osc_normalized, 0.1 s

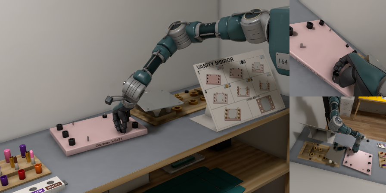R 430 -558 43, 0 0 -100, -5 -100 0, 17, tips 14 28 125, 24 59 125, 6 62 126, -10 43 58, -21 41 52. Base. Camera 1158 714 677, -53 -79 -32, -81 58 -7

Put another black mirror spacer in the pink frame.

[0.000, 0.000, 0.000, 0.000, 0.000, 0.000, 0.37, 0.000, -0.039, -0.001, 0.000, 0.043, 0.000, 0.000, 0.041, -0.001, 0.001, -0.013, 0.019, -0.002, -0.006, 0.012, 0.000, 0.000, 0.000]
